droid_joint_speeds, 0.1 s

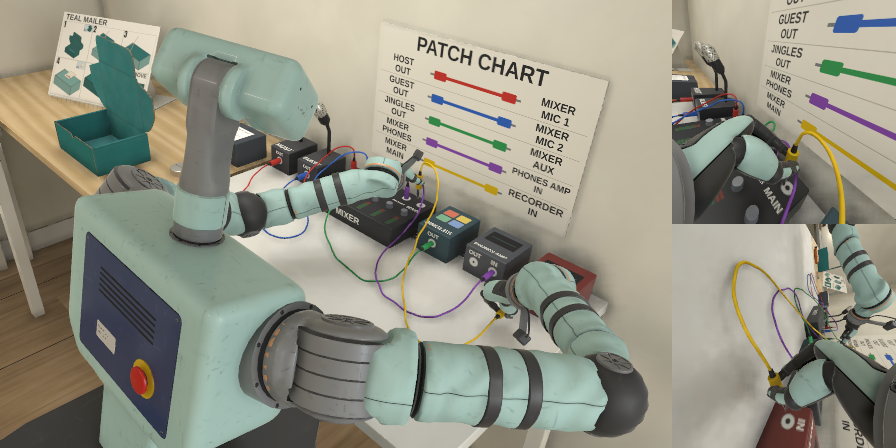R joints 77 65 -70 93 107 -37 -54, 637 -167 824, 52 0 -85, 0 100 0, 3, tips 13 28 104, 13 51 105, 5 37 55. L joints 68 26 -29 72 16 -84 153, 796 183 912, 80 -29 -53, -34 -94 0, 2, tips 13 -30 104, 13 -51 106, 5 -38 53. Torso joints 164. Base. Camera -216 -560 1554, 60 60 -53, 72 -69 3

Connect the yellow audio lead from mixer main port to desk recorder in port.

[0.00, -0.08, 0.04, -0.15, 0.10, -0.06, -0.12, 1.00, 0.000, 0.000, 0.000, 0.000, 0.000, 0.000, 0.000, 0.000, 0.000, 0.15, -0.05, -0.04, -0.33, -0.06, 0.21, -0.04, 1.00, 0.000, 0.000, 0.000, 0.000, 0.000, 0.000, 0.000, 0.000, 0.000, 0.000, 0.000, 0.000, 0.00]
